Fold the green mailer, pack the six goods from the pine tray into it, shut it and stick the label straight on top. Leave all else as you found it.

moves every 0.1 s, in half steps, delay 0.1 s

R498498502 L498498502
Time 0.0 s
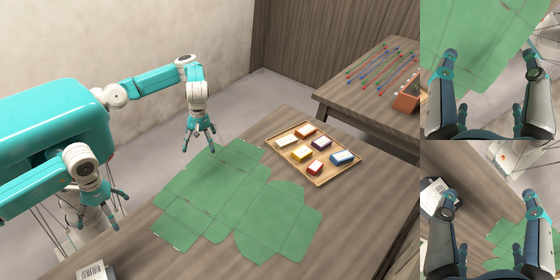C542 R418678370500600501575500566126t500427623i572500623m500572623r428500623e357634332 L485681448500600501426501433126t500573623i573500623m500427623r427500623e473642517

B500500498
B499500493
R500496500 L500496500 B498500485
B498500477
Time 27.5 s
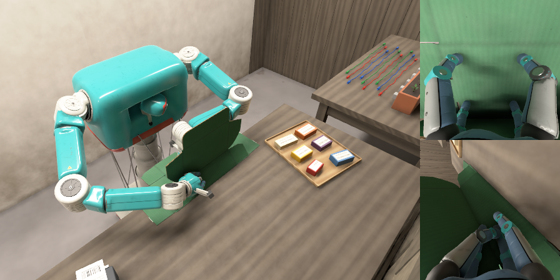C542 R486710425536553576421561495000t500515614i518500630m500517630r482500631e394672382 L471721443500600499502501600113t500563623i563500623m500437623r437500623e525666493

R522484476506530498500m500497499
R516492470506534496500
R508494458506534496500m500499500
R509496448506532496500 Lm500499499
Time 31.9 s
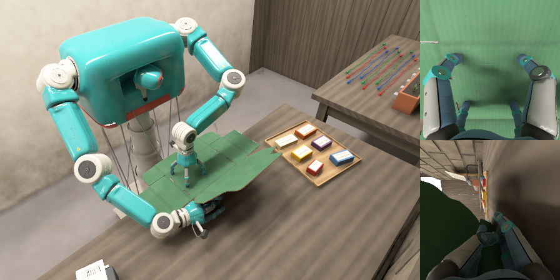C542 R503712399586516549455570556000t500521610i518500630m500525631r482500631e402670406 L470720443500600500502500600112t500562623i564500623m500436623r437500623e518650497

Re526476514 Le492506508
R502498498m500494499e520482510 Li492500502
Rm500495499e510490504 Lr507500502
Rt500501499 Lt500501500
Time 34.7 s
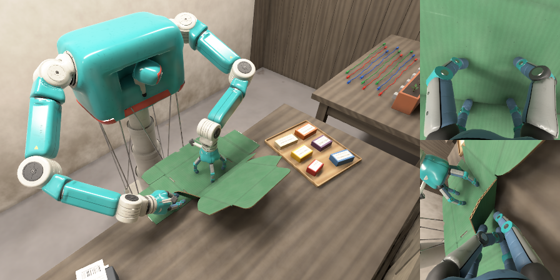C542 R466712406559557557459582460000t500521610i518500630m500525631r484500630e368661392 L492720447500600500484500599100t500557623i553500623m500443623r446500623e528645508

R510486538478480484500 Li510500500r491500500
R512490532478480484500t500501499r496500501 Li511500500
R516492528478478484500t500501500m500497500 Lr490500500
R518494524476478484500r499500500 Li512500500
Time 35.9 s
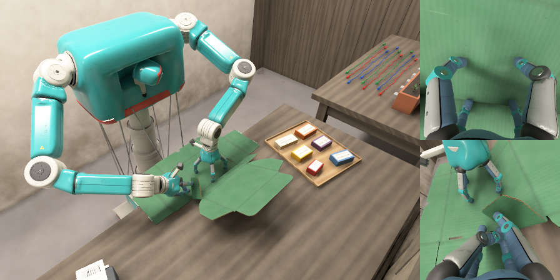C542 R472709420555563554497567426000t500521610i517500630m500524631r481500631e372661393 L493720447500600499485501599099t500557623i556500623m500444623r439500623e528645508

R484498482520518514500i501500501 L498524504502498498500t500499500r497500499
R488502480520518514500r499500500 Lr499500500
R490502480520518514500 L498524506t500495501i497500501m500504501r505500502
R490502482518516512500i502500500 Lt500488501i479500501m500514501r517500502
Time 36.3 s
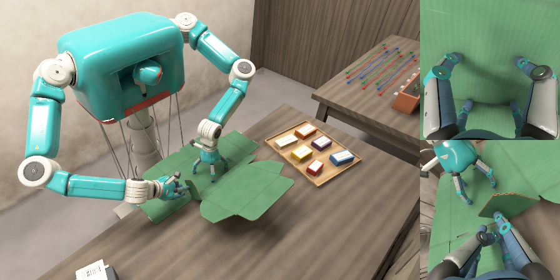C542 R469709416557561556481575437000t500521610i518500631m500524631r482500630e368660392 L493721447500600499484501599100t500558623i566500623m500445622r436500622e528645508

R494500488510510508500 Lt500480500i467500500m500525499r529500501
Ri501500500 Lt500471498i455500496m500538495r542500497
R502498498500500500500i499500500 Lt500476498i463500496m500531495r536500497
Lt500493500i478500498m500507500r524500498
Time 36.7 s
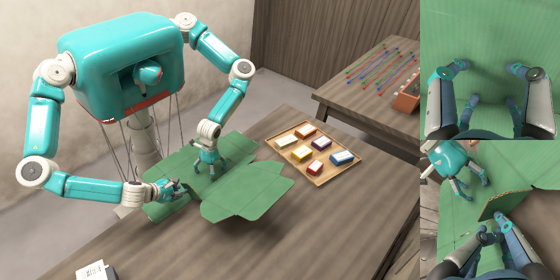C542 R468709414557560556473578444000t500521610i519500631m500524631r482500630e367660392 L492720447500600500484500599066t500544623i550500623m500464622r447500623e528645507

R502500500 Lt500523501i521500501m500469503r487500500
Ri502500500 Lt500529502i535500502r481500501
Ri501500500 Lt500532500i540500499m500470501r478500500
Ri500500499 Lt500524498i538500497m500476500r482500499
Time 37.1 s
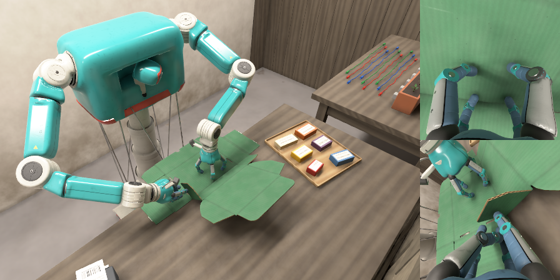C542 R468710414557560556473578444000t500521610i518500631m500524631r482500630e367660392 L493720447501600500484500599080t500550623i539500622m500457623r448500623e528645507

Lt500510498i536500495m500480498
Lt500496501i527500495m500485498
Lt500491501i501500500r491500499
R502498498i499500500 Lt500490502i486500504
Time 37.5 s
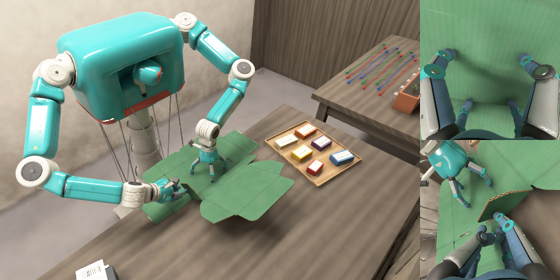C542 R468710414557560556473578444000t500521610i518500630m500524631r482500630e367660392 L492721447502600499484502599108t500564622i575500619m500443622r441500623e528645507

R474490482494498490500 Lt500490501i482500504r496500499
R436478457486494478500i500500501 Lt500489502i487500503m500492500r506500501
R408478457480492466500 Lt500488502i490500502r509500501
R400484477476490458500 Lt500487502i489500502m500494501r510500502
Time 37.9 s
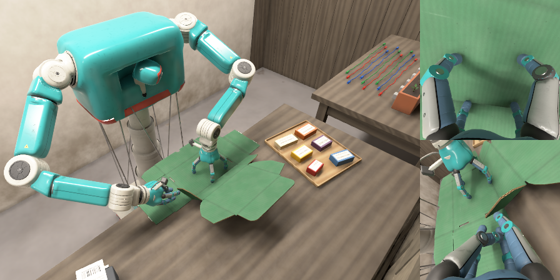C542 R461707409561558554481577439000t500521610i518500630m500524631r482500630e359659392 L492721448500600500484500599109t500563622i564500622m500441622r435500622e528645508

R402500515473488452500 Lt500486502i488500502r510500502
R409516549469486448500 Lt500485502i488500502m500495501r510500502
R413526567469486444500 Lt500485501i488500501r511500501
R417526571469486444500i501500500 Li488500501m500496500r511500501
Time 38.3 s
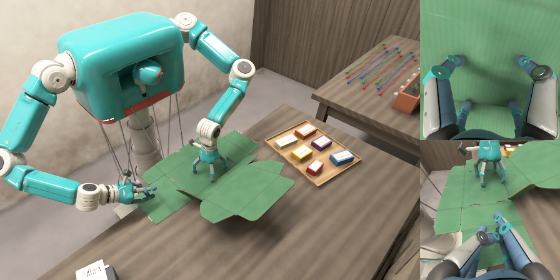C542 R438707413577542548516561422000t500521610i518500631m500524631r482500630e333663404 L492720448500600499484501599106t500559623i560500623m500441623r440500623e528645508

R415530571467486444500 Lt500486501i489500501m500497500r510500501
R417534569467486444500i500500499 Lr509500501
R435556559473488454500m500498500 Lm500498500
R463582546482492468500 Li491500501r509500501
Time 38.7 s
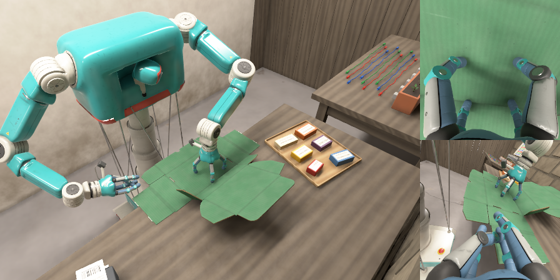C542 R419714429585520548542528414000t500521610i517500630m500524631r482500630e317672431 L492720448500600500484500599102t500556623i556500623m500441623r443500623e528645508

R498594538490494484500i501500501 Lt500488500m500499500
R528592536496498494500e556544519 Lt500489500m500500501
R555564545 Li491500501
R575528561 Li491500502m500501501
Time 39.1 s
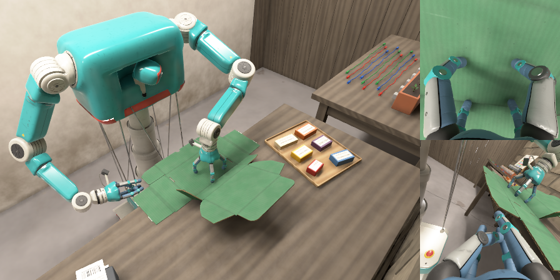C542 R420733438586513550547517414000t500521610i519500631m500525631r482500630e325682443 L492720448500600500484500599098t500553623i556500623m500441623r443500623e528645508

R575506561i501500500 Lt500493500i491500502m500501500
R542500532i502500500 Lt500494501i491500502m500502500r508500502
Lt500495501
Ri502500500 Lt500497501m500503500
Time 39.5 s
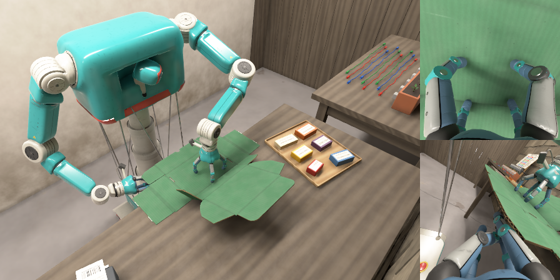C542 R432735448586514550547517414000t500521610i517500631m500525631r482500630e332687447 L492720447500600500484500599096t500551623i556500623m500441623r444500623e528645508

R502498498i501500500 L502500498500500500500t500498501
Ri503500501 Lt500499501m500504501
Lt500504500m500501500
Ri504500501 Lt500506499i499500500r502500500
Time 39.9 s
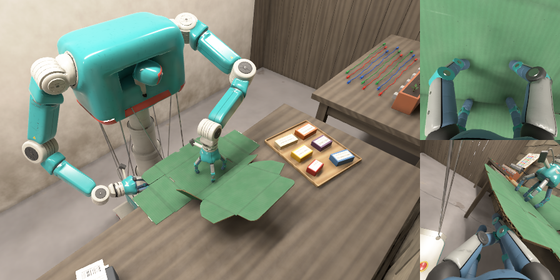C542 R433735448586514550547517414000t500521610i515500630m500525631r482500630e332687447 L493720447500600500484500599092t500550624i551500624m500444623r448500624e528644508

Ri504500501 Lt500506499i501500500r501500500
R508502506 Li502500500r499500500
R550518541i503500500 Li503500500
R585530573 Li504500500r498500500
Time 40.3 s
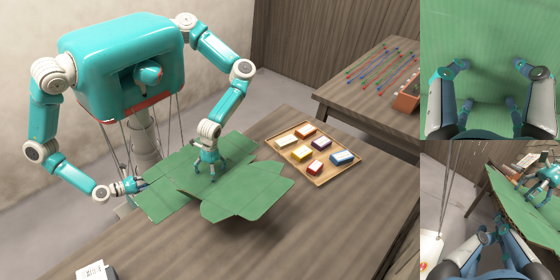C542 R434736449586514550547517414000t500521610i519500631m500525631r482500630e333687447 L492720447500600500484500599098t500556623i551500624m500444623r448500624e528644508

R565522555 Li505500499r497500499
R522508520i502500500 Li506500499r496500499
R500500502 Li505500499r495500499
Ri503500501 Li505500499r495500499
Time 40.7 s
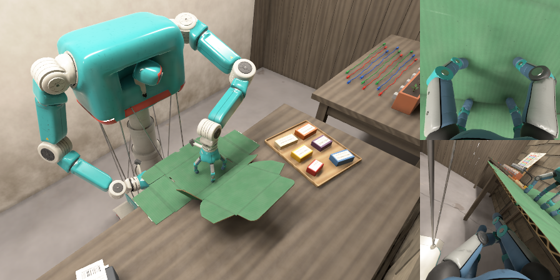C542 R445740459586514550548517414000t500521610i515500630m500525631r482500630e343692452 L492720447500600500484500599099t500556623i554500623m500444623r447500623e528644508

Lr496500500
Lr496500500
R498498500i504500501m500496499 Li499500500
R498498500i502500500
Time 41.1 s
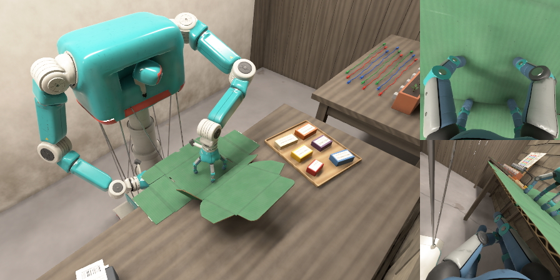C542 R445740459586514550548517414000t500521610i518500631m500525631r482500630e343691452 L492720447500600500484500599099t500556623i558500623m500444623r443500623e528645508

Ri502500500
hold
Ri502500500
Lr499500500
R494492504i503500501
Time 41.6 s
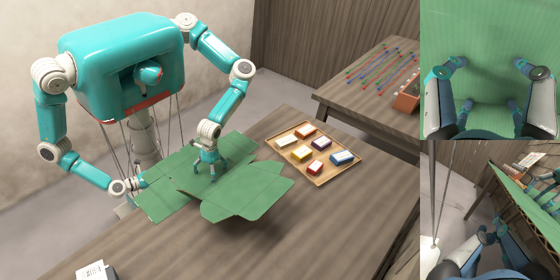C542 R445740459586514550548517414000t500521610i516500630m500524631r482500630e342691452 L492720447500600500484500599099t500556623i557500623m500444623r442500623e528645508

R488480512498498502500
R484470518498496504500 Lr500500501
R484466518498498504500i504500501m500498500
R488464514498498504500i501500500
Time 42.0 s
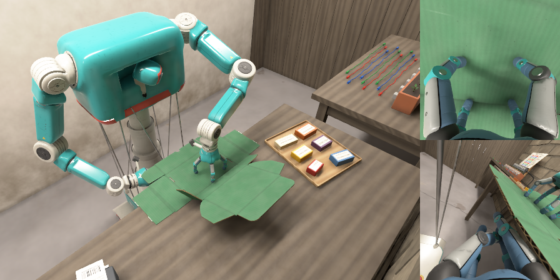C542 R443736461585516551549517414000t500521610i518500631m500524631r482500630e338690452 L492720447500600500484500599099t500556623i557500623m500444623r442500623e528645508

R494460510498498504500i501500500 Li499500501r501500500
R498458504498498504500i499500500e476486474
R498456504498498504500i502500500
R500456500498498506500
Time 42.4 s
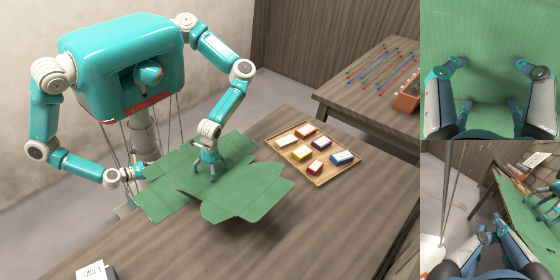C542 R441729463584519552549517415000t500521610i515500630m500525631r482500630e332687449 L492720447500600500484500599099t500556623i557500623m500444623r443500624e528644508

R504458496500498510500i504500500 Li498500501
R510460490502498514500i506500501
R512458490504498514500i508500501
R514458488506498516500i509500501m500496499
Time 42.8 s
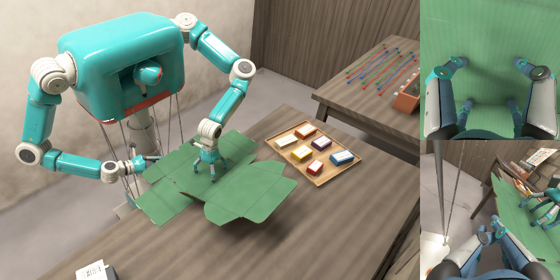C542 R441720462581525553549521415000t500521610i510500629m500525631r482500630e329684441 L492720447499600500484500599099t500556623i556500623m500444623r444500624e528644508

R518460486504498520500i509500501m500495499
R520464482504498522500i506500501m500495499
R522468476506498524500i505500501m500494499 Li499500500
R522472472508498524500 Lt500499500
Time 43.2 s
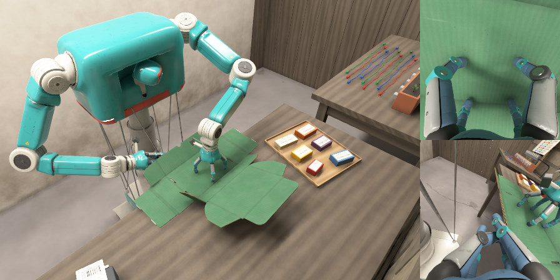C542 R444713459576533555546532417000t500521610i514500630m500524631r482500630e332681429 L492719447499600500484499599099t500557623i556500623m500444623r444500624e528644508

R524476468508498524500m500494499
R526480468506498522500t500500499m500493498
R528484468504498520500
R528490466502498520500m500492498 Lt500501500
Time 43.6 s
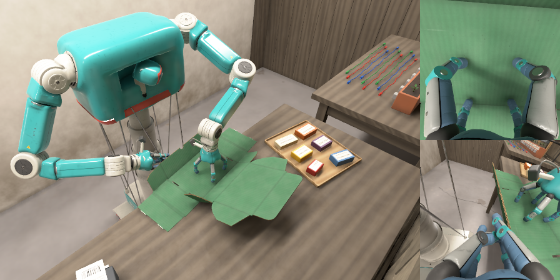C542 R449709453569542559540545420000t500520610i514500630m500523631r482500630e339680420 L493720447499600500483500599098t500555623i554500623m500444623r444500624e528644508

R528494466502496518500 Lt500501500i502500501
R528500468502496516500 Li503500501
R528506468500498516500t500501500m500493498
R522506476500498512500m500492498 Li504500500r501500500
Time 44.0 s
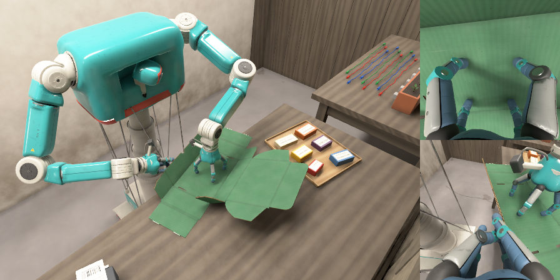C542 R454708447562549561535553422000t500519610i514500630m500522630r482500630e348678413 L493720447499600500483500599099t500556623i554500623m500444623r443500623e528644508

Rt500501499i505500501 Lr502500500
R492496510498500494500t500500499i507500501
R472490536496502480500i508500501m500491497 Lr503500500
R457492550496502472500i509500501
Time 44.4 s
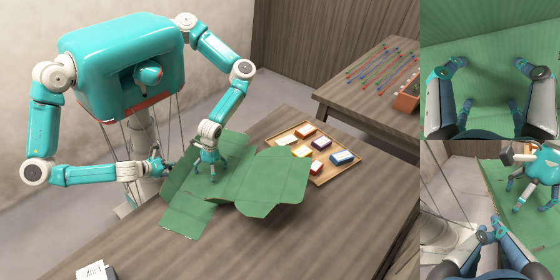C542 R456709445560552561533554422000t500519610i511500629m500521630r482500630e351678411 L493720447500600500484500599099t500556623i557500623m500444623r442500623e528645508

R455504551492502470500i506500501m500495498 Lr503500500
R463512546490502470500i505500501m500501500
R472516540490502470500m500503500
R476524534490500470500
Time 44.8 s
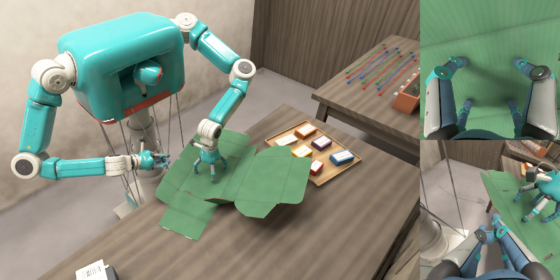C542 R448709455571540558542541419000t500519610i514500630m500521629r482500630e337680422 L493720447500600500484500599099t500556623i557500623m500444623r444500623e528645508

R476536528490500468500
R474532512494502482500 Li500500499
R472514488502502506500
R472500472508502522500 Lr501500501
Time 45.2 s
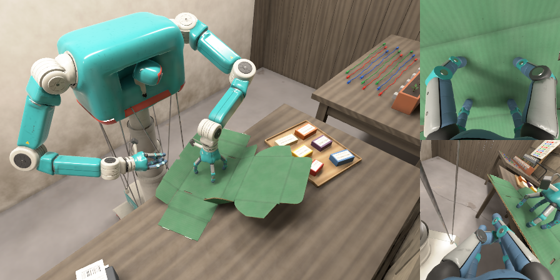C542 R442716460579529554548527416000t500519610i514500630m500524630r482500630e330682433 L493720447500600500484500599099t500556623i557500623m500444623r444500623e528645508

R472496468510502528500t500501500m500498500
R470496470512502530500t500502500m500498501
R470496468512502528500t500503500m500497501 Li500500501
R470496468512502528500
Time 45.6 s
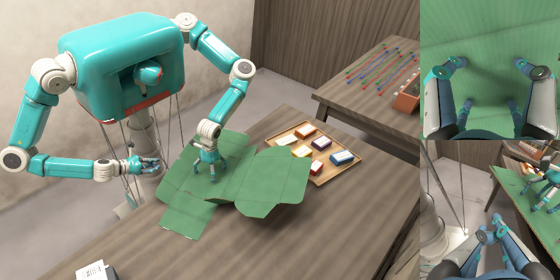C542 R437716455574538555541540418000t500520610i514500630m500523630r482500630e327676425 L492720447500600500484500599099t500556623i557500622m500444623r444500623e528645508

R470496468510502528500
R474496468510502526500t500501499 Li499500500
R478496468510502526500m500494498 Li499500500
R490496466506502518500
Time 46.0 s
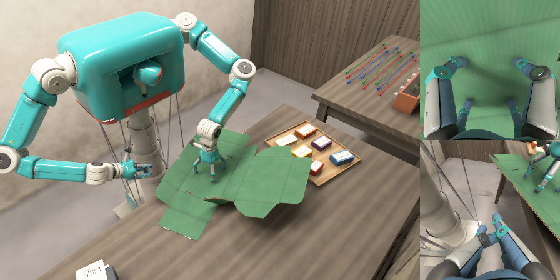C542 R430716447565549558530554421000t500521611i514500630m500525631r482500630e325670418 L492720447500600500484500599099t500556623i557500623m500444623r444500623e528644508

R506496464502502508500m500494498
R520496464500500504500m500497499
R526498466498500502500t500500499
R530498468498500502500m500498500
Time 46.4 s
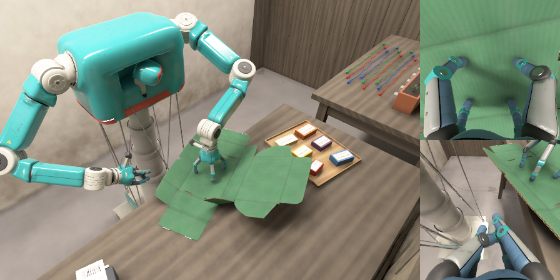C542 R429716440561553559522560423000t500521611i514500630m500524630r482500630e328668412 L492720447500600500484500599099t500556623i557500623m500444623r444500623e528645508

R530498470498500502500
R532494472496500502500t500501499
R534488478496500502500
R536484490496500504500
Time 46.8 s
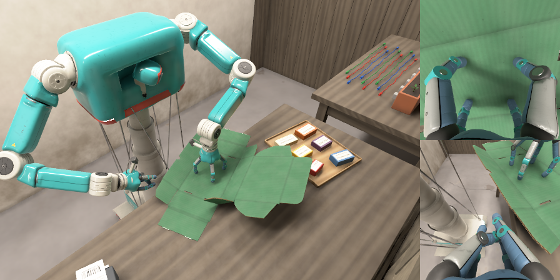C542 R437716432559555558521559422000t500520610i515500630m500524631r482500630e335669409 L492720447500600500484500599099t500556623i557500623m500444623r444500623e528645508

R536480504496500504500 Li498500500r501500500
R534478514496500504500m500497499 Li498500501
R532478520496500504500
R532480524496500502500
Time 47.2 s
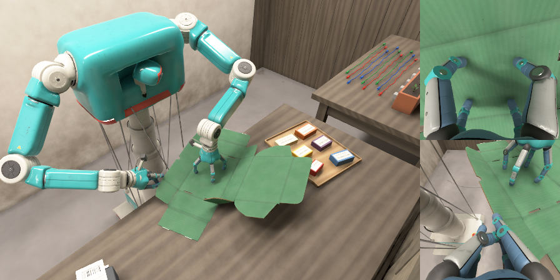C542 R445712432558559557520557421000t500521610i515500630m500524631r482500630e342669405 L492720447500600500484500599099t500556623i557500623m500444623r444500623e528645508

R530486530496500502500m500496500
R528492534496500504500m500495500
R528496536496500504500t500501499
R514498520m500493499 Li501500500
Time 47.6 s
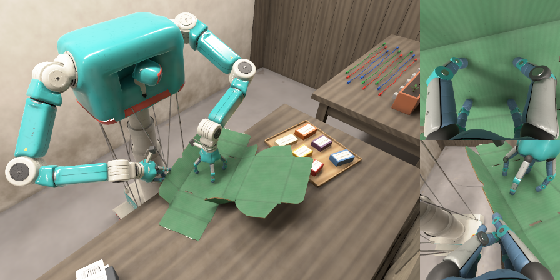C542 R451710438556562555518556419000t500521610i515500630m500525631r482500630e349671404 L493720447500600500484500599099t500556623i554500624m500444623r444500623e528645508

R488496488500500498500m500495499 Li502500500
R468498468504500496500i505500500m500494498 Li503500499
R460500464504500494500t500501499i504500500m500495498
R468502474504500496500m500498499 Li504500499
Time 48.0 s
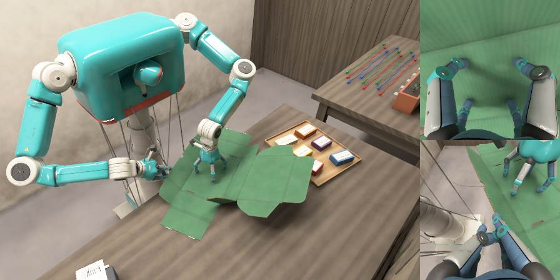C542 R450709437556561555518556419000t500520611i515500630m500524631r482500630e347670404 L493720447500600500484500599099t500556623i554500623m500444623r444500623e528645508

R484500488
Ri504500501 Li503500500
Rt500501499 Li501500500
Li499500500
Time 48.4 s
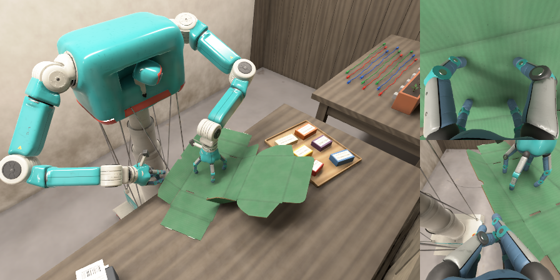C542 R445710434558559556519557420000t500520610i514500630m500524630r482500630e343669404 L492720447500600500484500599099t500556623i557500623m500444623r444500623e528645508

Ri501500500
Ri501500500
Li499500501
hold
Li499500501
hold
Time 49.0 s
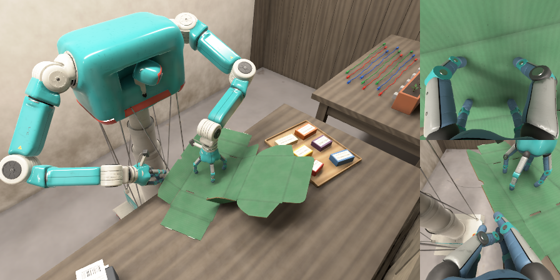C542 R445710434558559556519557420000t500521610i518500631m500524630r482500630e343669404 L492720447500600500484500599099t500556623i557500623m500444623r444500623e528645508

Lr501500500
R492498498500502498500t500501499 Li499500500
R456500483504514492500
R418506467508526484500
R402522467512536478500m500497500 Li498500500
